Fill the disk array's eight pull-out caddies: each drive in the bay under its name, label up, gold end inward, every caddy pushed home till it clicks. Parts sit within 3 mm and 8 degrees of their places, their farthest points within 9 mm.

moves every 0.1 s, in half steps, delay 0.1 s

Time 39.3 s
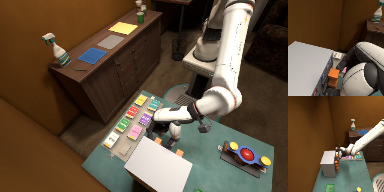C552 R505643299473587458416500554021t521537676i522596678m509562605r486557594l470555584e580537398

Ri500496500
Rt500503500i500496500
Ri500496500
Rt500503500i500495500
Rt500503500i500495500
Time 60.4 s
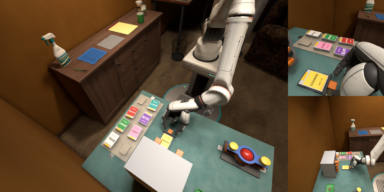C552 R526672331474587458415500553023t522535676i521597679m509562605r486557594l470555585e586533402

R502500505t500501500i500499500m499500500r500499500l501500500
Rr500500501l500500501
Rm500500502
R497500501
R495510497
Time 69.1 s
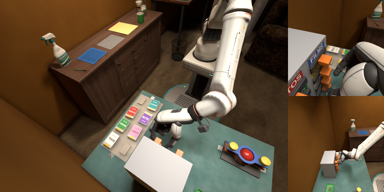C552 R508653304473586458416500554021t522537677i521597678m509561605r486557594l469556584e580539397

R486498482500502500500
R492498489
R496498498
hold
Rt500504500i500497500
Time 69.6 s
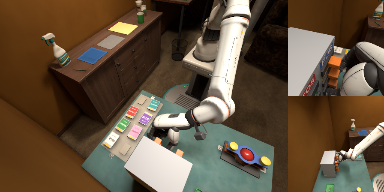C552 R505654299473587458416500554021t522537677i521597678m509561605r486557594l469556584e579542394

Rt500506500i500495500
Ri500494500
Rt499505500i500494500
Rt499505500i500494500
Rt499505500i500494500
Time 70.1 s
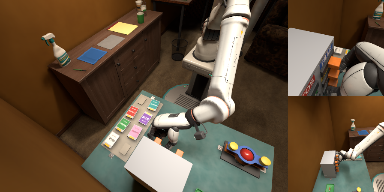C552 R505654299473587458416500554012t522543677i522591678m509561605r486557594l469556584e579542394

Rt500501500i500494500
Rt501509497i501491497
Rt503528490i505474490m500500496r500500497l501500497
Rt505545481i508459480r500500496l501501496
Rt506549477i509454476m500500495r500500496
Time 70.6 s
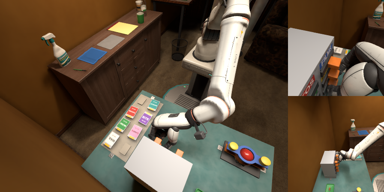C552 R505654300473587458416500554006t522546676i523585678m509562603r486557592l470556583e579542394

R505496512m500500495r500500496l501501496
R514494525i509454476r500500496
R527494545m500500496r500500496l501501497
R534496557m500500496r500501496l500501497
R543500570
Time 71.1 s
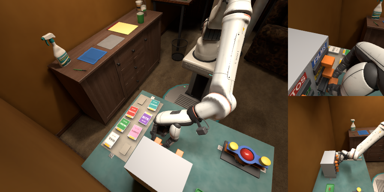C552 R509653306473587458416500554005t521548676i522586678m509562597r486557586l470557577e582536399

R548502579t506547478m500500496r499501496l500501497
R550504580m500500496r499501496l500501497
R544508573
R533524556m500501497r500502498l500501498
R522546537
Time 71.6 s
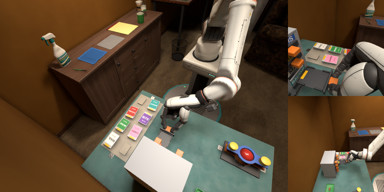C552 R521654324472586457416500554005t521548676i522586678m509562591r486558581l469559573e587529409

R514572522
R507586512m500501499r499502499
R503576508
R502552505
R502534505
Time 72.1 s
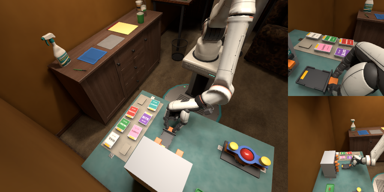C552 R525672329473587458416500554006t521548676i522586678m509564589r486561579l469560572e586535400

R500522504
R501510503
hold
hold
hold
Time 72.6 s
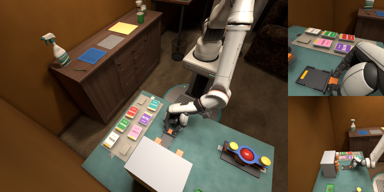C552 R525678330473587458416500554006t521548676i522586678m509564589r485561579l469560572e585538397

Rt504536485i507463483
Rt501513496i502487496
Rt500499500i500501500
Rt500499500i500501500
Rt500499500i500502500
Rt500498500
Rt500494500i499505500m500499502r500499502l500499502
Rt500491500i499508499m500501505
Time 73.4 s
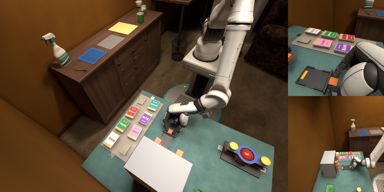C552 R525678330473587458416500554011t521544676i522589678m509564589r485561579l469560572e585537397

Ri499506500m500500507r500497508l501497507
Rt501497500i500502500m500496508r500498506l501498504
Rt500498500i500502500m499498509r501496506l501498507
R498486504t500493500i500507500m499501505r501498505l501499506
R498470504t500487500i500513500m499502505l501499506
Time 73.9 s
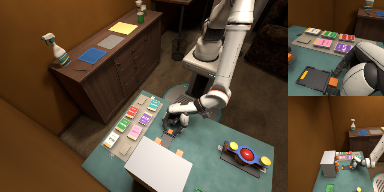C552 R525678330473587458416500554020t521537676i521596678m509561599r486557587l469556579e585537397

R492460503m500500503r500500503l501500503
R481460502501500498500m500500502r499501502
R456472498504500497500m500499502r499501502
R434486494506500496500
R414496493507500495500
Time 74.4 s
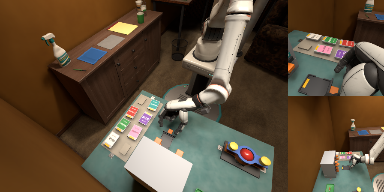C552 R520669329474587459416500554040t521524676i521609678m509562604r486556592l470556584e584533402

R404494491506500496500
R398494490506500496500
R397496492508500497500r500500501
R397494492508500497500
R398494490506500496500
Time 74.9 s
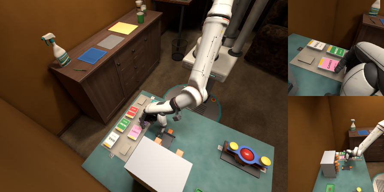C552 R492669327479592467416500554040t521524676i521609678m509562605r486557593l470556584e569540400

R400494491506500496500
R398496490508500497500
R400496491508500497500
R400496491506502496500
R404494491506502496500
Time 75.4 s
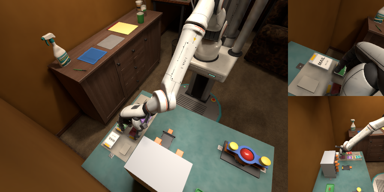C552 R468669324483595473416500554040t521524676i521609678m509562605r486557594l470556584e558549397

R411496492505500498500
R434496494504500500500
R460498496502500501500
R481496497
hold
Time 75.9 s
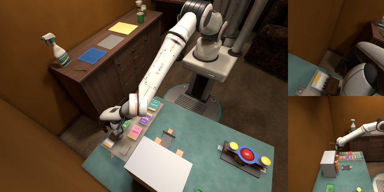C552 R447669322487597478416501554040t521524676i521609678m509562605r486557594l470556584e547562394

hold
hold
hold
hold
R502498501
R504498500
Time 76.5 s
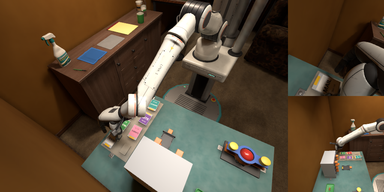C552 R447669322486597478416500554040t521524676i521609678m509562605r486557594l470556584e547562394

hold
R502498501
hold
hold
R498506499
R496514494
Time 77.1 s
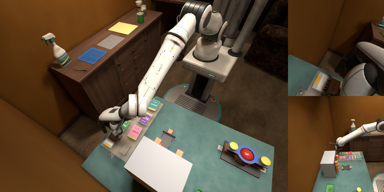C552 R447669322486596478416500554040t521524676i521609678m509562605r486557594l470556584e547562393

R493526492
R493532492502500501500
R497528496
R501520498
hold
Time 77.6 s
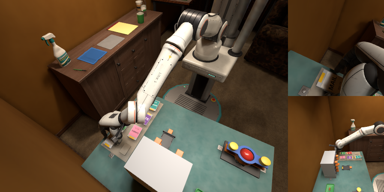C552 R446676320486597479416500554040t521524676i521609678m509562605r486557594l470556584e545568391

R501502503
hold
Rt500503500i500497500
Rt500506500i500495500
Ri500495500
